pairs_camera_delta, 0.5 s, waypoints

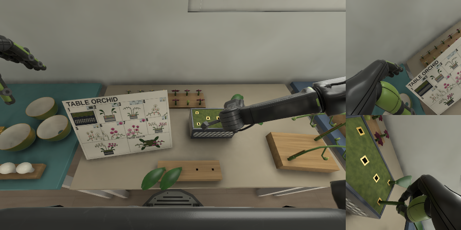R 287 6 637, 60 40 69, -2 -86 52, 0, tips 16 39 124, 17 55 125, 7 45 62, -10 43 56, -22 42 51. L -352 -82 335, 0 58 81, 0 81 -58, 96, tips 15 12 123, 21 -106 124, 4 -106 125, -13 -107 122, -28 -104 102. Base. Head 0 54. Camera 684, 0 -58 -81

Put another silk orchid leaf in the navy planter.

R: position x=-2 y=+3 z=+5 rotation rx=-0.1 ry=+0.8 rz=+1.6 grip=+1 thumb thumb_x=+3 thumb_y=+8 thumb_z=-2 index index_x=+0 index_y=-8 index_z=-3 middle middle_x=+0 middle_y=+0 middle_z=+1 ring ring_x=+0 ring_y=+0 ring_z=+0 little little_x=+1 little_y=-1 little_z=+1 | L: position x=+0 y=+0 z=+0 rotation rx=+0.1 ry=+0.0 rz=+0.0 | base forward=+0 left=+0 turn_left=+0.0
